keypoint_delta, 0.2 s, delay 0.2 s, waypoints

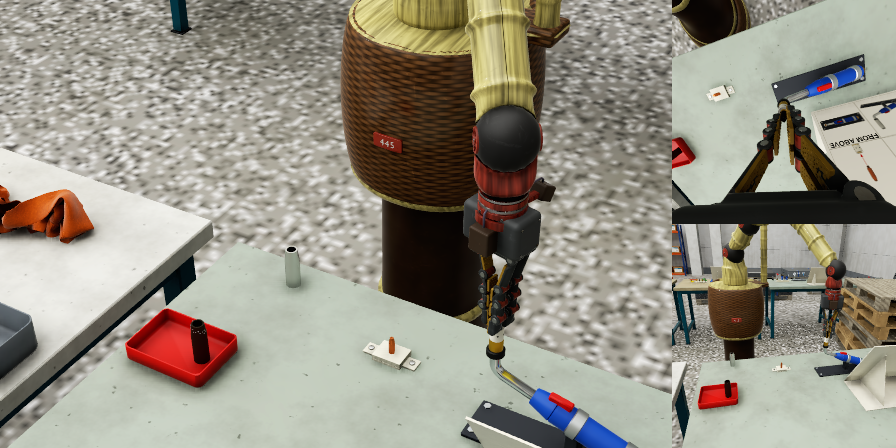R 188 988 1175, 0 100 0, 69 0 -72, 8. Base. Camera 1209, -2 58 82, 100 3 0

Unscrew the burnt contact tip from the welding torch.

R507500498499500478499500526 B500501500
